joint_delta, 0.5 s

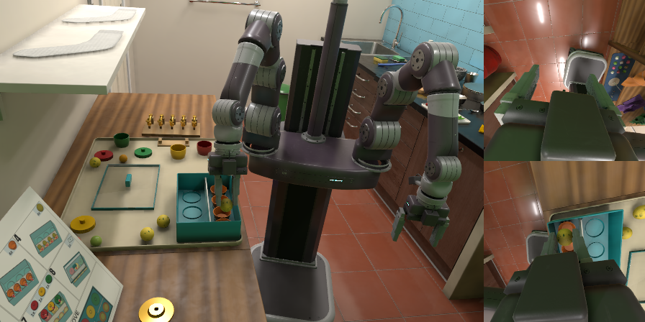R joints 14 0 20 116 17 30 -44, 418 -245 114, 29 8 -95, 27 -96 0, 32. L joints 16 8 25 117 0 29 -16, 351 272 26, 0 0 -100, 0 -100 0, 94. Torso joints 596. Base. Camera 1191 -152 681, -86 -7 -50, -13 99 8

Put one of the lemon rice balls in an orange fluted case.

R506540569495584403402499 B500500500
